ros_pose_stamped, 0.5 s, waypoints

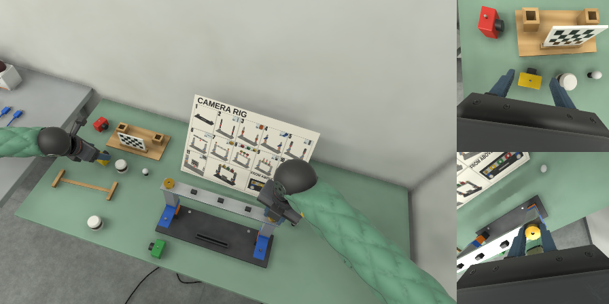R 601 -397 236, 0 1 -100, -29 -96 -1, 28. L 714 237 60, 48 -14 -87, -27 -96 0, 72. Base. Camera 271 -312 978, 54 10 -83, 29 -95 8
right_pose: {position: {x: 0.6013, y: -0.3971, z: 0.2360}, orientation: {x: -0.989, y: 0.147, z: -0.001, w: 0.004}}
right_gripper: {position: 0.0281}
left_pose: {position: {x: 0.7145, y: 0.2373, z: 0.0602}, orientation: {x: 0.957, y: -0.134, z: 0.255, w: 0.036}}
left_gripper: {position: 0.0721}
base: {forward: 0.0000, left: 0.0000, turn_left: 0.000}

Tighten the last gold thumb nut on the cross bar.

right_pose: {position: {x: 0.6014, y: -0.3973, z: 0.2355}, orientation: {x: -0.863, y: 0.505, z: 0.001, w: 0.001}}
right_gripper: {position: 0.0183}
left_pose: {position: {x: 0.7145, y: 0.2374, z: 0.0602}, orientation: {x: 0.957, y: -0.134, z: 0.255, w: 0.036}}
base: {forward: 0.0001, left: 0.0001, turn_left: 0.000}
